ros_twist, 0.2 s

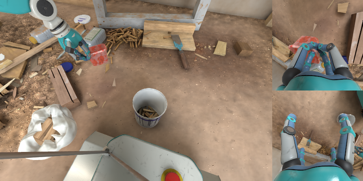R 559 -194 477, 1 0 -100, 0 100 0, 126, tips 0 -73 123, 72 0 123, 0 72 123, -72 0 123. L 491 364 202, 15 -29 -95, -98 4 -17, 1, tips 0 5 121, 7 0 123, 0 -10 124, -6 0 122. Camera 151 23 588, 53 18 -83, 33 -95 0

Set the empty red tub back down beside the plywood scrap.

right_twist: {linear: {x: 0.000, y: 0.000, z: 0.000}, angular: {x: 0.00, y: 0.00, z: 0.00}}
right_gripper: {position: 0.126}
right_thumb: {thumb_x: 0.000, thumb_y: 0.000, thumb_z: 0.000}
right_index: {index_x: 0.000, index_y: 0.000, index_z: 0.000}
right_middle: {middle_x: 0.000, middle_y: 0.000, middle_z: 0.000}
right_ring: {ring_x: 0.000, ring_y: 0.000, ring_z: 0.000}
left_twist: {linear: {x: 0.054, y: 0.116, z: -0.146}, angular: {x: 0.59, y: -0.43, z: -0.07}}
left_gripper: {position: 0.000}
left_thumb: {thumb_x: 0.000, thumb_y: -0.015, thumb_z: -0.020}
left_index: {index_x: -0.025, index_y: 0.000, index_z: -0.025}
left_middle: {middle_x: 0.000, middle_y: 0.029, middle_z: -0.031}
left_ring: {ring_x: 0.027, ring_y: 0.000, ring_z: -0.029}
